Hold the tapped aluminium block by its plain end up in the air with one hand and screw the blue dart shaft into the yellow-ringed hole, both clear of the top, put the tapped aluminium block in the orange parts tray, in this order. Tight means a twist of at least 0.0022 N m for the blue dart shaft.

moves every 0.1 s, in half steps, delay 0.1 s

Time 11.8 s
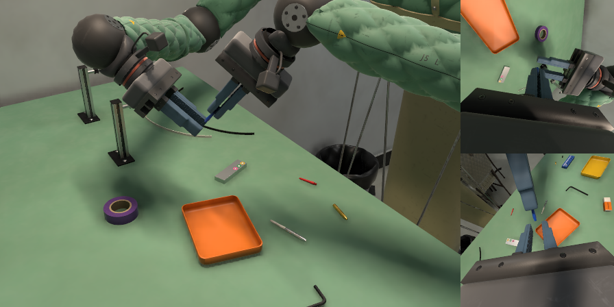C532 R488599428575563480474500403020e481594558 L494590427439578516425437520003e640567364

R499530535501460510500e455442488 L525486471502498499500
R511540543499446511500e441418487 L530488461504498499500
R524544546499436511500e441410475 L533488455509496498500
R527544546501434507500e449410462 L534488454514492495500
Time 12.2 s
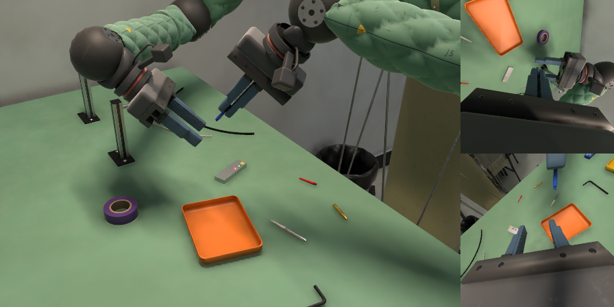C532 R488606434574567499500499400046e473585558 L499587420439578517425437519003e647564362

R528544547503432503500e458412452 L531490460525488492500
R525542547503432500500e466414442 L525494468532484488500
R527542546506434498500e476420433 L517498477535482488500
R524546546508434493500e484424424 L514498483536482487500
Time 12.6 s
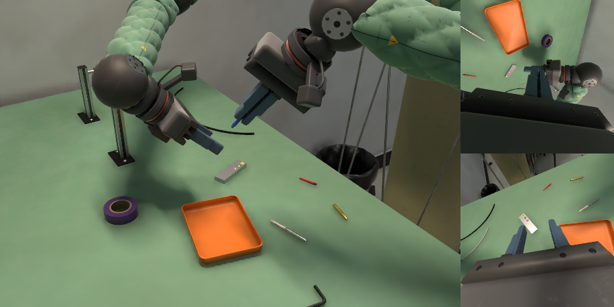C532 R493616443565569533545500411046e464567552 L505586412442578524420439503003e656562360

R520550541506442492500e494436423 L509498486532484488500
R516558531505454493500e502450424 L508500491528486489500
R510552521505472496500e507468438 L506498495519490491500
R505538512503486497500e509484452 L504498499513494494500
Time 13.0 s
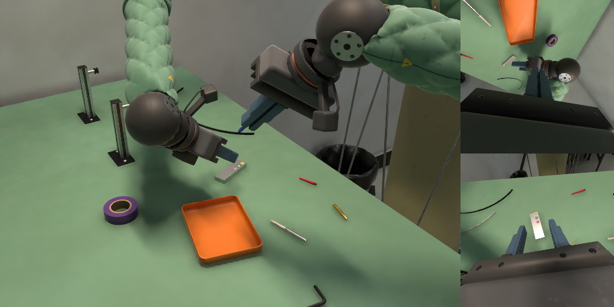C532 R497627451549564559577501436046e461553540 L507587408445575535417448481003e659563361

R500520506500496500500e508496472 L501496502506496498500
L500496503502498499500
hold
hold
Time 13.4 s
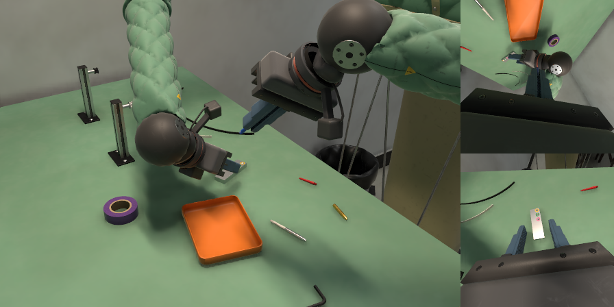C532 R498633452546563563581501441046e461550535 L508587408446575538416452475003e660564361

hold
R500504503e507500483
R498510504e507496481
R497518505499500498500e507496478
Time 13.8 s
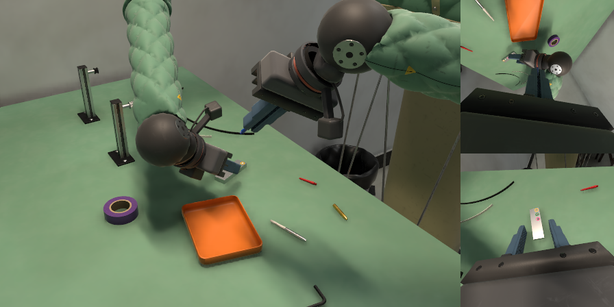C532 R498633452546563563581501441046e461549535 L508587407446575538416452475003e660563361

R498524507e509502476 L503498503
R500524506e510508481
R500516503
R500510503 L500496503
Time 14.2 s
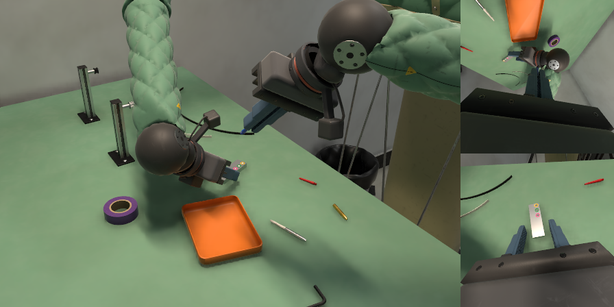C532 R497638453546563563581500441046e461548533 L508587407446575538416452475003e660563361

R500506503
hold
hold
R501498504498500501460
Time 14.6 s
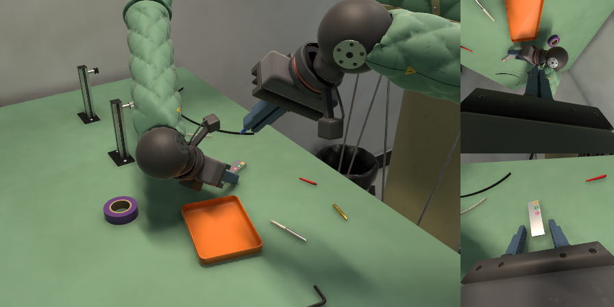C532 R497640453546563563581500441046e462549532 L508587407446575538416452475003e660563361

R501498504498500501460
R500498503500500500460
R501496502500500500460
hold
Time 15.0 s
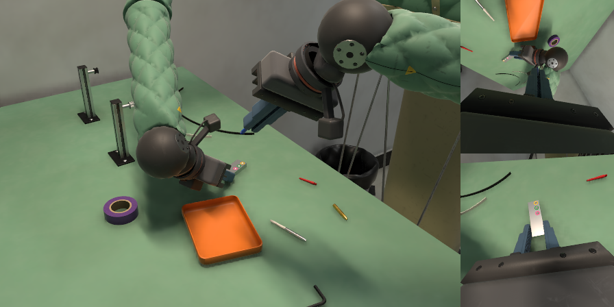C532 R497640453546563563581500441025e462549533 L508587407446575538416452475003e660563361

hold
R500498503
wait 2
R500490503 L500498506
R500480503 L498498507
R498462501500502503500 L495500510
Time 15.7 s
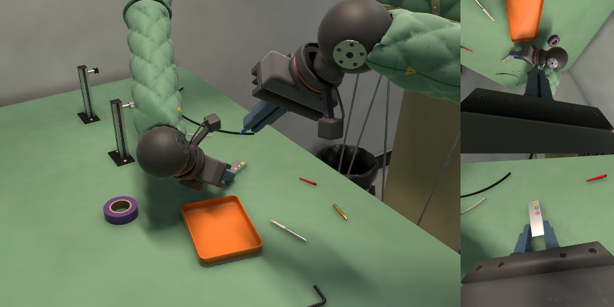C532 R497639453546563563581500441024e462549533 L508587407446575538416452475003e660563361

R496450498499508508500 L493502514
R491438489497524524500 L490506519
R483432480497538540500 L486508523
R479438476495550546500e479440518 L486508523
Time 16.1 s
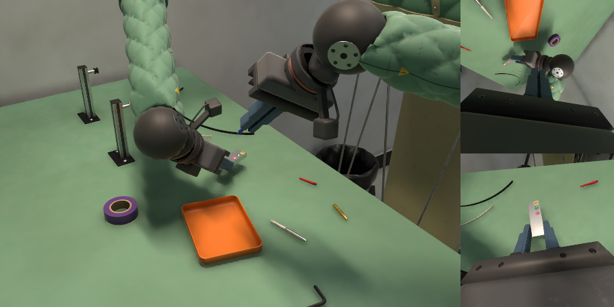C532 R496631452545567559576506435024e459543536 L506588410446575538416452475003e658565362

R476444473492556549500e479436524 L486508523
R475450474491560548500 L487508522
R474450473490562543500 L487510522
R474452473489564539500 L486512520
